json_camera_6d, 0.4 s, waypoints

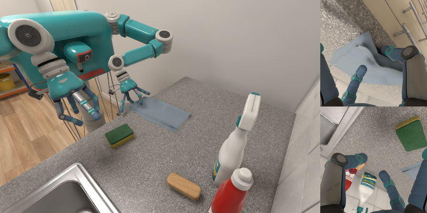R -203 30 413, 37 85 38, 65 -53 54, 31, tips 0 -22 123, 96 0 108, 0 22 123, -96 0 109. L -114 -15 745, 43 87 25, -68 13 72, 37, tips 0 25 123, 96 0 108, 0 -25 123, -95 0 109. Camera 454, -2 -80 -60
{"right": {"position": [-0.203, 0.030, 0.413], "rotation": [-0.661, -0.043, 0.749, 0.653, -0.526, 0.545], "gripper": 0.031, "thumb": [0.000, -0.022, 0.123], "index": [0.096, 0.000, 0.108], "middle": [0.000, 0.022, 0.123], "ring": [-0.096, 0.000, 0.109]}, "left": {"position": [-0.114, -0.015, 0.745], "rotation": [-0.596, 0.478, -0.645, -0.680, 0.128, 0.722], "gripper": 0.037, "thumb": [0.000, 0.025, 0.123], "index": [0.096, 0.000, 0.108], "middle": [0.000, -0.025, 0.123], "ring": [-0.095, 0.000, 0.109]}}

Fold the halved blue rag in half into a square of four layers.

{"right": {"position": [-0.203, 0.030, 0.413], "rotation": [-0.661, -0.044, 0.749, 0.653, -0.526, 0.545], "gripper": 0.030, "thumb": [0.000, -0.023, 0.123], "index": [0.096, 0.000, 0.108], "middle": [0.000, 0.022, 0.123], "ring": [-0.096, 0.000, 0.109]}, "left": {"position": [-0.116, -0.023, 0.740], "rotation": [-0.588, 0.479, -0.652, -0.696, 0.111, 0.710], "gripper": 0.022, "thumb": [0.000, 0.017, 0.123], "index": [0.096, 0.000, 0.108], "middle": [0.000, -0.018, 0.123], "ring": [-0.096, 0.000, 0.109]}}
